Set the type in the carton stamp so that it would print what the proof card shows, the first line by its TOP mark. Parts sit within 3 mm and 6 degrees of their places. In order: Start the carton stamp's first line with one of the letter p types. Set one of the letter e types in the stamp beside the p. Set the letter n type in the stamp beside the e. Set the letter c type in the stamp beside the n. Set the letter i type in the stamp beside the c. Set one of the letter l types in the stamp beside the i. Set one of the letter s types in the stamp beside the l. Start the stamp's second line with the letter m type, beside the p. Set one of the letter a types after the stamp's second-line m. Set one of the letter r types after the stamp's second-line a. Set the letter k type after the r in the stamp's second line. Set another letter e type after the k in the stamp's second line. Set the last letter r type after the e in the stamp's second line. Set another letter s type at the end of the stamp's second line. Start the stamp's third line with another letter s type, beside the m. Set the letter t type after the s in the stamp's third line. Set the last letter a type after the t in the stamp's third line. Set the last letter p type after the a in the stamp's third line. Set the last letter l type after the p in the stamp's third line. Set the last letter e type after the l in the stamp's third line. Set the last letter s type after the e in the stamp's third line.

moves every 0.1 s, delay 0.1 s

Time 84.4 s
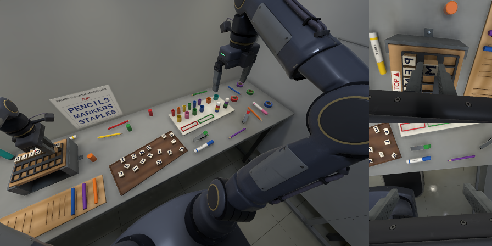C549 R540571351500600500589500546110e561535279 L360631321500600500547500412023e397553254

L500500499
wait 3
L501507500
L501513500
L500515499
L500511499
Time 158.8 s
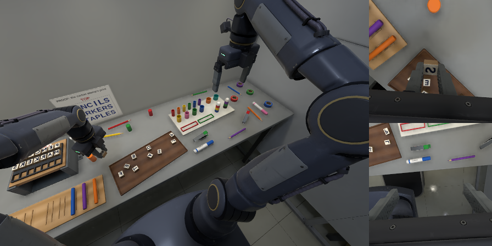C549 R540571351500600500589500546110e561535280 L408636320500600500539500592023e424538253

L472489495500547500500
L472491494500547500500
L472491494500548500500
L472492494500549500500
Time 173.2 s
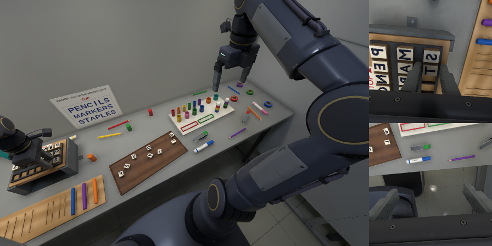C549 R540571351500600500589500546110e561535280 L360638309500600500547500412031e399549248

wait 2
L500492499
L503485500
L520483503500498500500
L539485506500495500500
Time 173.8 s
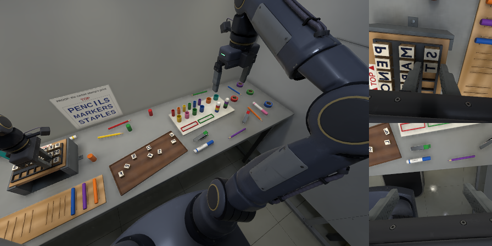C549 R540571351500600500589500546110e562535280 L361634310500600500548500412031e401547247

L553489509500492500500
L561495511500489500500
L563500512500488500500
L564501511500487500500
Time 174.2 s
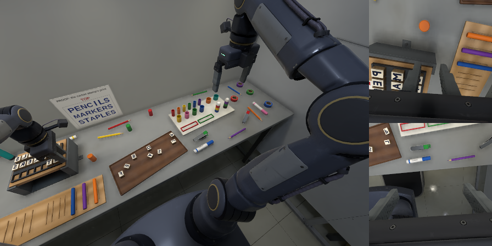C549 R540571351500600500589500546110e561535280 L384631314499600500559500419031e409542246

L564503511500487499500
L564505511500487499500
L562508511500487499500e520497515
L563509511500486500500
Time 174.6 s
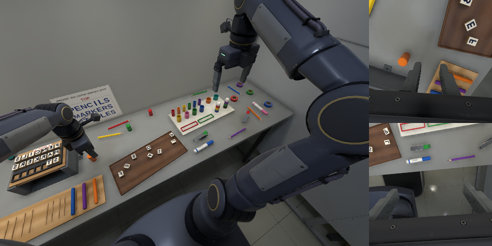C549 R540571351500600500589500546110e561535280 L411633319500600500573500432031e417540250

L563511511500486500500
L561513510500487499500
L561518511501487499500
L558521510501488500500
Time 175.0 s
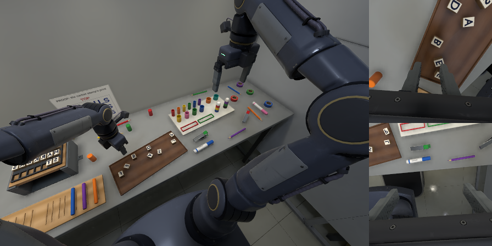C549 R540571351500600500589500546110e561535280 L438638325500600500585500448031e427540260

L548524508500490500500
L535526506500493499500
L520523503501496499500
L509516501501498499500
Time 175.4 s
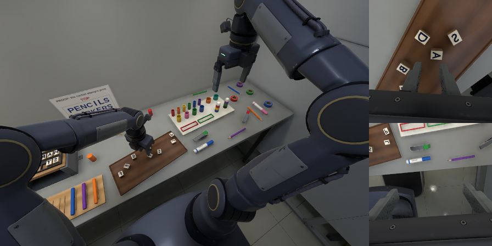C549 R540571351500600500589500546110e561535279 L457649328500600500591500459031e436544269

L502508500
hold
L499499499500500500500
hold
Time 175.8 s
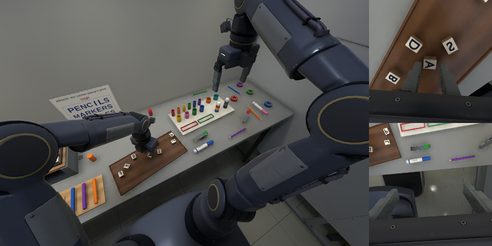C549 R540571351500600500589500546110e561535280 L458652328500600500592500460031e436545271

L500500499
L499507498
L498513498500499500500
L498513499
L500510499
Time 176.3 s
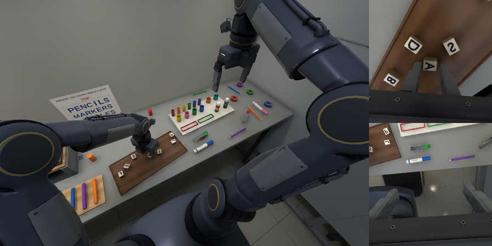C549 R540571351500600500589500546110e561535280 L458656328500600500592500461031e437546273

L500505498
hold
hold
hold
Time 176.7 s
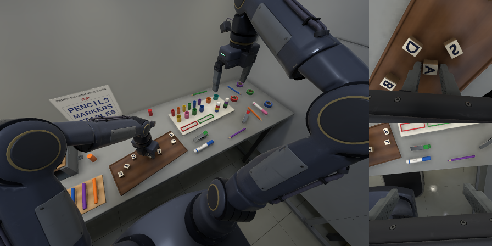C549 R540571351500600500589500546110e561535280 L458658328500600500592500461031e437547274

hold
hold
L499499499
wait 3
L499500499500500500469
hold
hold
L500499499
hold
hold
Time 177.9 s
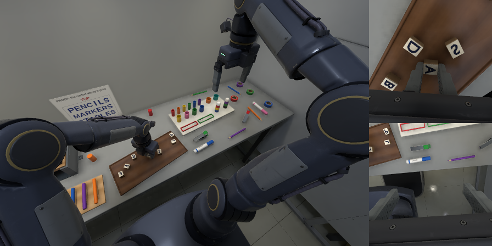C549 R540571351500600500589500546110e561535280 L457658328500600500592500461023e437547274

hold
hold
L500493499
L499484499
L492472497500499500500
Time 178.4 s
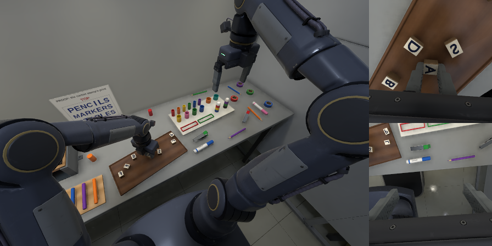C549 R540571351500600500589500546110e561535279 L457655328500600500592500461023e436546272

L483464495500497500500
L467464492500490500500
L453469489500481500500
L446476488500471500500
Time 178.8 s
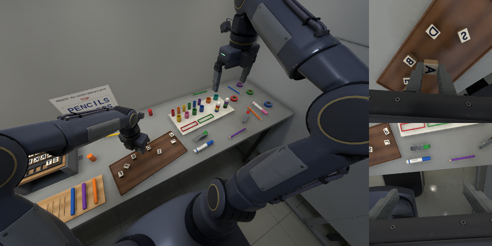C549 R540571351500600500589500546110e561535280 L445641326500600500597500475023e430540261

L442480487500462500500
L443484487500457500500
L442486487500454500500
L442488487500453500500
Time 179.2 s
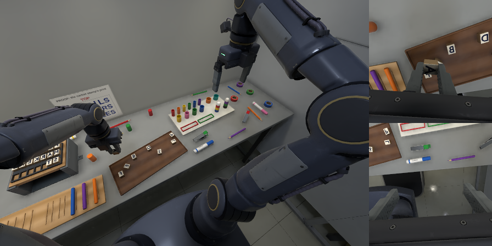C549 R540571351500600500589500546110e561535280 L420633320500600500593499537023e425538251

L440490487500452500500
L441491487500452501500
L440492487500453501500
L440493487500452500500
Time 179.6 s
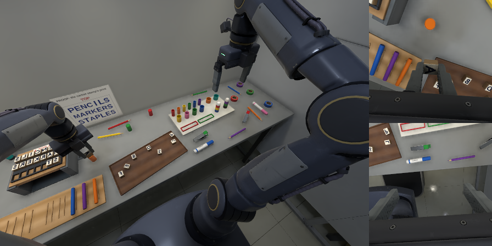C549 R540571351500600500589500546110e561535280 L394629315500600500546500589023e421538249

L440495486500452500500
L439496486500454500500
L442498487500457500500
L449501489500465501500
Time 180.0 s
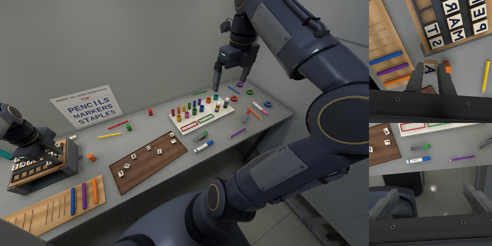C549 R540571351500600500589500546110e561535280 L369628310501600500479500598023e416542254

L456504490500473501500
L471506493500484500500
L484506496500493500500
L494503498500498501500
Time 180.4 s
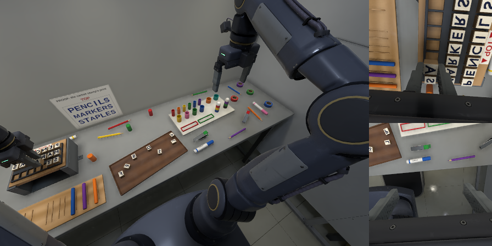C549 R540571351500600500589500546110e562535280 L355630307501600500453500589023e411546259

hold
hold
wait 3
L501500500
hold
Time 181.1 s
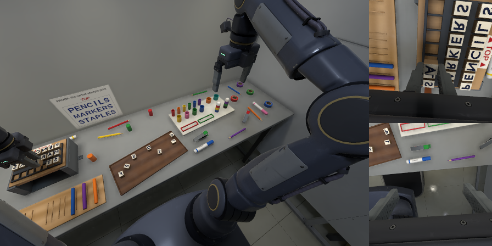C549 R540571351500600500589500546110e561535280 L354631307500600500453500588023e411546259

hold
hold
L501506499
L502513499
L501514499e500503507
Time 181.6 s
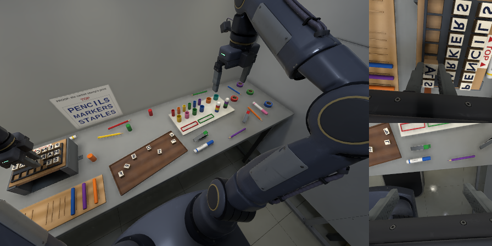C549 R540571351500600500589500546110e561535280 L355633307500600500453500588023e411547260

L500512500
L501512499
L501512499
L501509499
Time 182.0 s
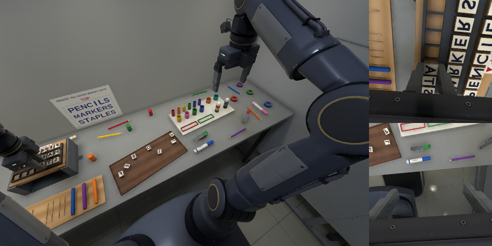C549 R540571351500600500589500546110e561535280 L355638307499600500453500588023e410548262

hold
L500504499
L500501499
L500500499
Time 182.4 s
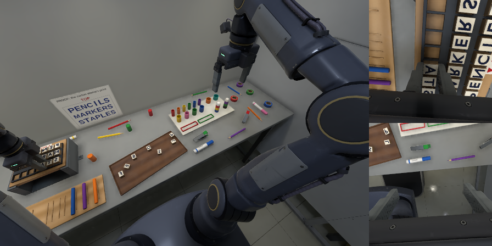C549 R540571352500600500589500546110e561535280 L355638307500600500453500588023e410548262

hold
hold
L501500499500500500510
L501500499500500500508
hold
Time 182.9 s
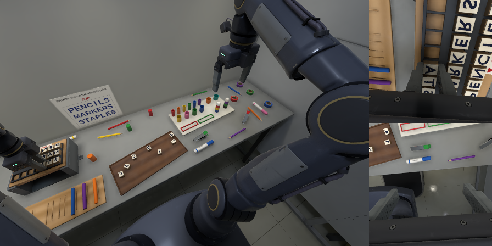C549 R540571351500600500589500546110e561535280 L355638307500600500453500588032e411548261

hold
L500499499
hold
hold
hold
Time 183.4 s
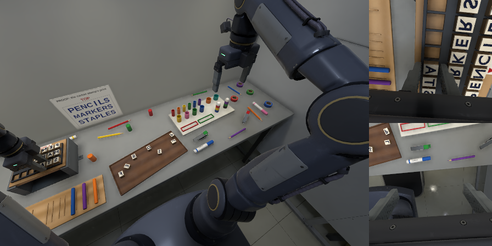C549 R540571351500600500589500546110e561535280 L355638307500600500453500588031e410548261

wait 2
L500492499
L503485500
L518484506500499500500
L536486514
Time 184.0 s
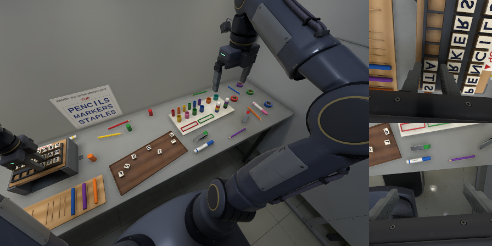C549 R540571351500600500589500546110e562535280 L358633308500600500453500588031e413546260

L549490519500499500500
L555494521500498500500
L558497523500497500500
L557499523500497500500
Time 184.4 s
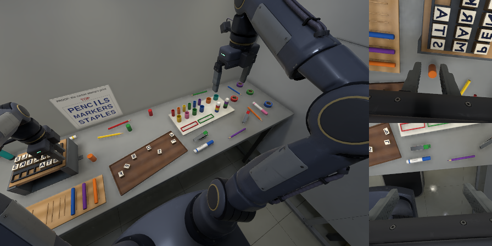C549 R540571351500600500589500546110e561535280 L380631317500600500450500587031e423541259

L559501524500497500500
L559502523500497499500
L558502523500497499500
L557503523501496500500
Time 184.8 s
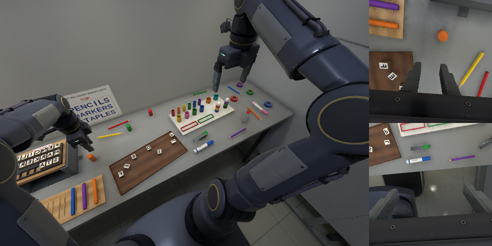C549 R540571351500600500589500546110e561535280 L405631328500600500446500584031e434540262

L558504523501496500500
L557505522500497500500
L558505523500497499500
L556506522500497499500
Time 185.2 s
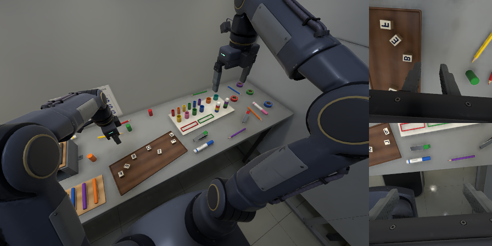C549 R540571351500600500589500546110e561535279 L430634338500600500442500581031e446543268

L556508522500497500500
L556509522501497500500
L557510523501497500500
L555512522500497499500
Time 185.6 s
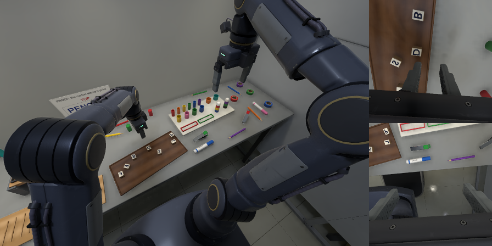C549 R540571351500600500589500546110e561535279 L454638348499600500438500578031e458549276

L556515522500497499500
L554518521501497500500
L545521518501498500500
L534522514
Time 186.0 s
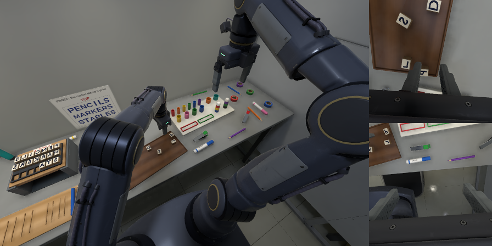C549 R540571351500600500589500546110e561535279 L477646358499600500435500576031e470560284

L520520508
L508514503
L502507500
L500501499
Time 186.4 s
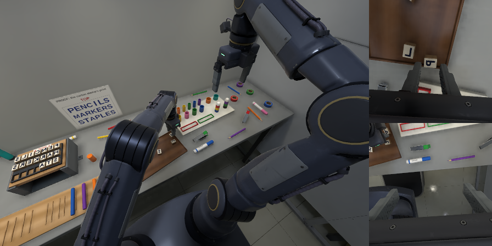C549 R540571351500600500589500546110e561535279 L483652360500600500435500576031e473565287

hold
hold
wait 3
L498499498
hold
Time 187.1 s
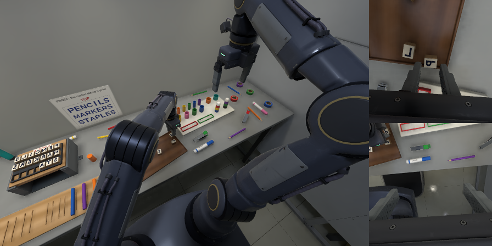C549 R540571351500600500589500546110e561535279 L483652360500600500435500576031e473565287

L499499499
hold
hold
L500507499500499500500
L501514499
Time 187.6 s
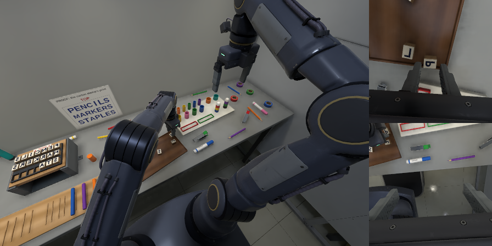C549 R540571351500600500589500546110e561535279 L483653360500600500434500575031e473566288

L500515498
L500510498
L500505499
L500501499
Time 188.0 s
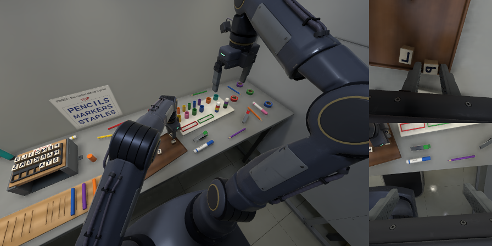C549 R540571351500600500589500546110e561535279 L483658360500600500434500575031e474567289

hold
hold
L499499499500500500469
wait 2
L500499499
